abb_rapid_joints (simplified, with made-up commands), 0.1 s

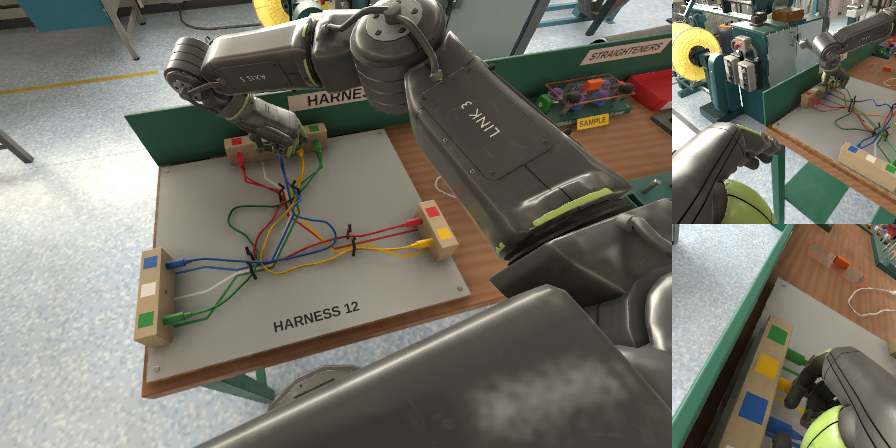R joints 96 3 -112 57 -90 104 -21, 561 -101 45, 11 3 -99, -26 -96 -5, 10, tips 16 29 106, 17 66 107, 7 43 69, -10 41 60, -22 41 54. L joints -33 109 31 61 160 -96 -41, 396 457 257, -34 -51 -79, -77 64 -8, 96, tips 15 12 123, 21 -106 124, 4 -106 125, -13 -107 122, -28 -104 102. Torso joints 409. Base. Head -23 57. Camera 89 -23 484, 50 -22 -84, -39 -92 0
T_ROB_R: MoveAbsJ [96.3,2.6,-112.4,57.5,-90.0,104.3,-21.2], v10, fine, tool0;
T_ROB_R: g_MoveTo 10.4;
T_ROB_R: Set_thumb [15.6,29.1,106.3];
T_ROB_R: Set_index [17.4,65.9,107.5];
T_ROB_R: Set_middle [6.5,43.1,69.0];
T_ROB_R: Set_ring [-9.7,40.8,60.1];
T_ROB_R: Set_little [-21.9,40.8,54.0];
T_ROB_L: MoveAbsJ [-33.3,108.7,31.1,60.9,159.6,-96.3,-41.3], v10, fine, tool0;
T_ROB_L: g_MoveTo 96.0;
T_ROB_L: Set_thumb [15.0,12.0,123.1];
T_ROB_L: Set_index [21.1,-105.7,124.2];
T_ROB_L: Set_middle [4.0,-106.2,125.3];
T_ROB_L: Set_ring [-12.5,-106.9,121.5];
T_ROB_L: Set_little [-28.1,-104.4,102.2];
Set_torso [408.6];
Set_base [0.0,0.0,0.0];
Set_head [-22.8,56.6];

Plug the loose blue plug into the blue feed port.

T_ROB_R: MoveAbsJ [99.8,6.3,-110.6,61.3,-86.5,108.8,-17.0], v300, fine, tool0;
T_ROB_R: g_MoveTo 11.4;
T_ROB_R: Set_thumb [17.5,29.2,106.3];
T_ROB_R: Set_index [17.4,66.9,107.5];
T_ROB_R: Set_middle [6.5,43.1,74.0];
T_ROB_R: Set_ring [-9.8,40.4,63.4];
T_ROB_R: Set_little [-21.0,38.8,58.0];
T_ROB_L: MoveAbsJ [-33.3,108.7,31.0,60.9,159.6,-96.4,-41.4], v10, fine, tool0;
Set_base [-0.3,-0.1,0.0];
Set_head [-22.7,56.6];
